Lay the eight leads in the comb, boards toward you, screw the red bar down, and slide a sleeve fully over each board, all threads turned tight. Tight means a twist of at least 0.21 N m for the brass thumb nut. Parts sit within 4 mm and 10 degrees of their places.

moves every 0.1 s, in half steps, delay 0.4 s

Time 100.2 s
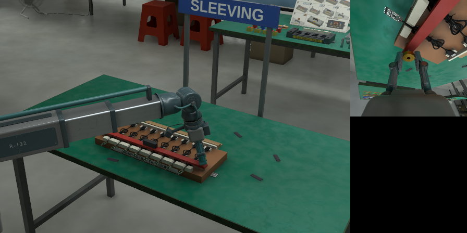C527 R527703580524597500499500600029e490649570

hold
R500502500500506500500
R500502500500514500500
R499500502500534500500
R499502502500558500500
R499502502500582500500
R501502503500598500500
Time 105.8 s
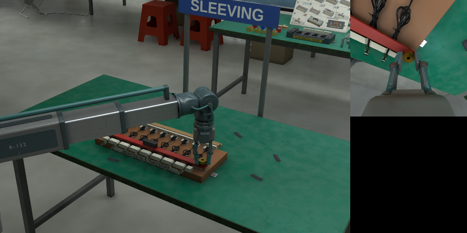C527 R527705580500600500600500491028e504649571

R500500500500662500500
R500500500500660500500
R500500500500660500500
R500500500500660500500
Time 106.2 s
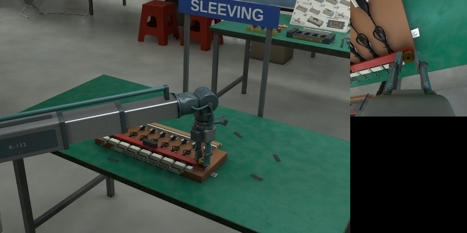C527 R527705580500600500558500418028e503649571

R500500500500662500500
R500500500500662500500
R500500500500660500500
R500500500500660500500
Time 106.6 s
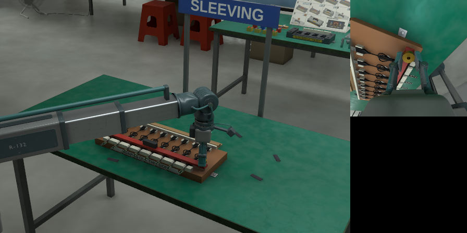C527 R527705580500600500475500403028e504649571

R500500500500660500500
R500500500501662498500
R500500500501662498500
R500500500500660500500
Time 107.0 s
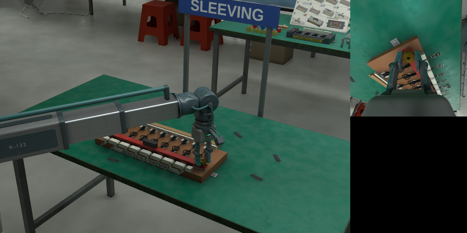C527 R527705580500600500410500457028e504649571

R500500500500652500500
R500500500500612500500
R500500500500566500500
hold
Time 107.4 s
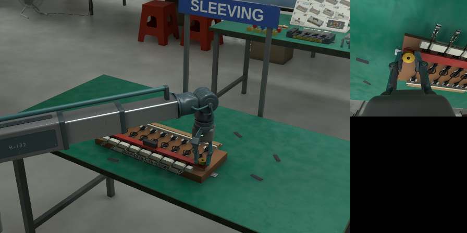C527 R527705580500600500409500541028e504649571

hold
hold
hold
R500500500500488500510
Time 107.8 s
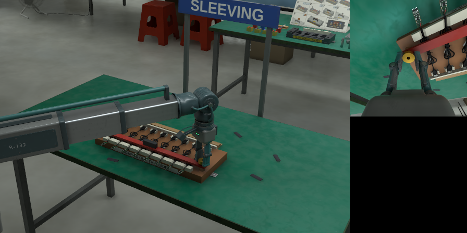C527 R527705580500600500446500584028e504649571

R500500500500470500500
R500500500500428500500
R500500500500386500500
R500500500500356500500
R500500500500342500500
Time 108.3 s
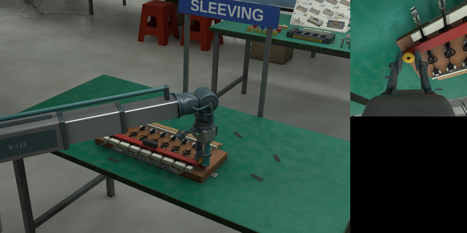C527 R527705580500600500447500585028e504649571

R500500500500336500500
R500500500500334500500
R500500500500334500500
R500500500500334500500
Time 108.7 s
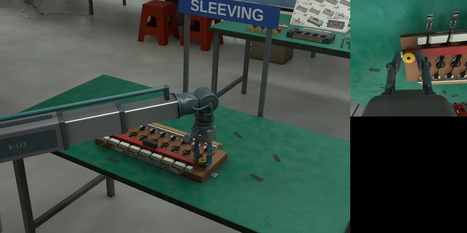C527 R527705580500600500413500550038e504649571

R500500500500334500500
R500500500500334500500
R500500500500334500500
R500500500500334500500
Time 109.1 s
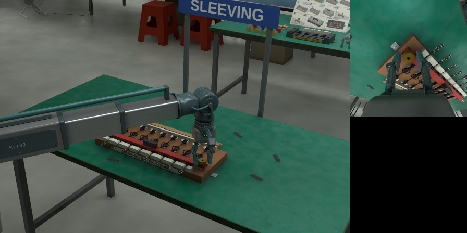C527 R527705580500600500407500464038e504649571

R500500500500334500500
R500500500500334500500
R500500500500334500500
R500500500500332500500
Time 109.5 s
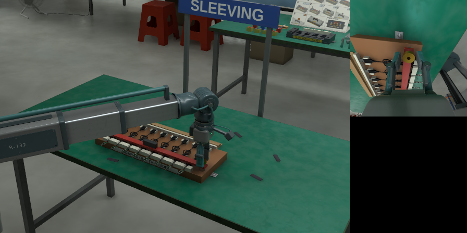C527 R527705580500600500469500405038e504649571

R500500500500332500500
R500500500500334500500
R500500500500334500500
R500500500501334498500
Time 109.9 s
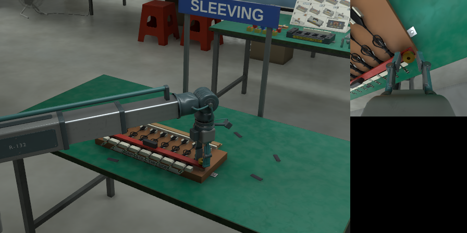C527 R527705580500600500555500417038e504649571

R500500500501334498500
R500500500501334498500
R500500500498334499500
R500500500498342499500
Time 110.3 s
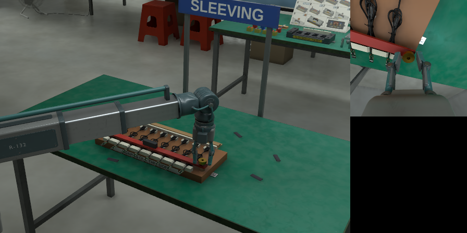C527 R527705580499600500600501492038e504649571

R500500500500382500500
R500500500500432500500
hold
hold
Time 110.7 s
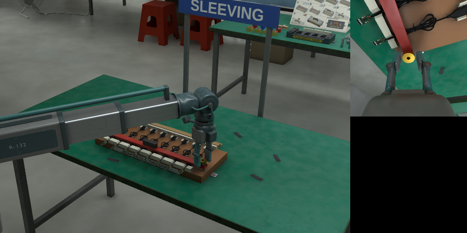C527 R527705580500600500569500573038e504649571

hold
hold
R500500500500512500475
R500500500500530500500
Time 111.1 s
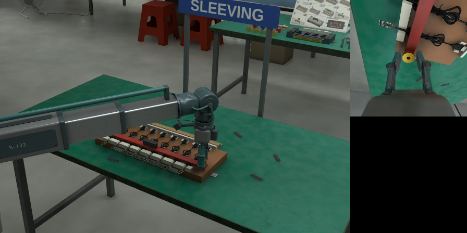C527 R527705580500600500525500597038e504649571

R500500500500572500500
R500500500500612500500
R500500500500644500500
R500500500500658500500
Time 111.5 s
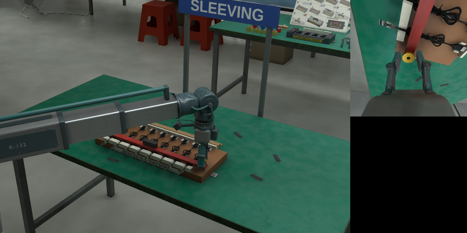C527 R527705580500600500526500596038e504649571

R500500500500664500500
R500500500500666500500
R500500500500666500500
R500500500500668500500
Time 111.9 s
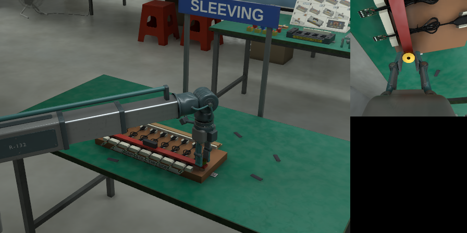C527 R527705580500600500575500566029e504649571

R500500500500668500500
R500500500500668500500
R500500500500666500500
R500500500500666500500
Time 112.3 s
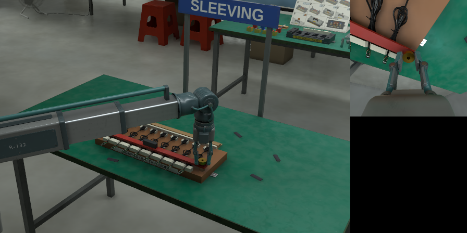C527 R527705580500600500599500483029e504649571

R500500500500666500500
R502500501500666500500
R500500500500666500500
R500500500500666500500
